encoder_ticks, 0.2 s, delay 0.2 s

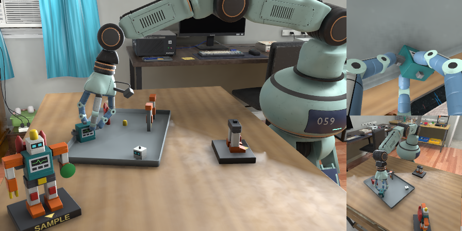R joints 83 72 39 17 53 -30, 90 -760 48, 13 -24 -96, 48 -83 28, 31, tips 0 -22 147, 21 12 147, -21 12 147. Torso joints 269. Base. Camera 1053 -667 423, -93 14 -35, 14 99 1
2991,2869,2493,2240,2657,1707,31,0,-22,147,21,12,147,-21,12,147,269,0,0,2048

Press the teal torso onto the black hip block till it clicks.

2990,2835,2536,2243,2648,1701,15,0,-9,141,5,3,139,-5,3,139,269,0,0,2048
